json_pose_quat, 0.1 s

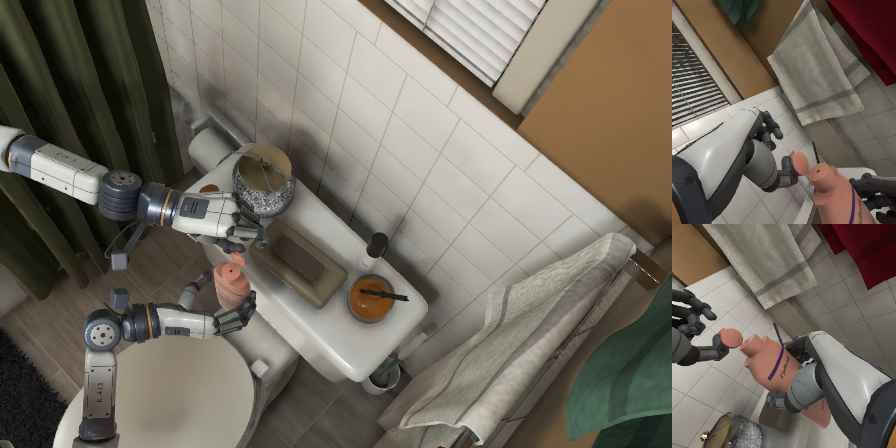R 500 -201 459, 98 11 -19, 12 -99 3, 61, tips 16 11 124, 21 86 125, 4 87 125, -13 87 121, -27 82 109. L 544 -211 572, 39 -63 -67, -39 55 -74, 17, tips 17 -24 106, 17 -69 108, 7 -43 74, -10 -40 66, -22 -39 59. Camera 281 -468 1505, 38 19 -91, 68 -72 13
{"right": {"position": [0.500, -0.201, 0.459], "rotation": [0.025, -0.768, -0.056, -0.638], "gripper": 0.061, "thumb": [0.016, 0.011, 0.124], "index": [0.021, 0.086, 0.125], "middle": [0.004, 0.087, 0.125], "ring": [-0.013, 0.087, 0.121], "little": [-0.027, 0.082, 0.109]}, "left": {"position": [0.544, -0.211, 0.572], "rotation": [0.104, -0.267, 0.875, -0.390], "gripper": 0.017, "thumb": [0.017, -0.024, 0.106], "index": [0.017, -0.069, 0.108], "middle": [0.007, -0.043, 0.074], "ring": [-0.010, -0.040, 0.066], "little": [-0.022, -0.039, 0.059]}}

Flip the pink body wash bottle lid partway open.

{"right": {"position": [0.499, -0.201, 0.459], "gripper": 0.046, "thumb": [0.017, 0.047, 0.116], "index": [0.020, 0.066, 0.123], "middle": [0.004, 0.074, 0.123], "ring": [-0.012, 0.082, 0.122]}, "left": {"position": [0.543, -0.211, 0.572], "little": [-0.022, -0.039, 0.058]}}
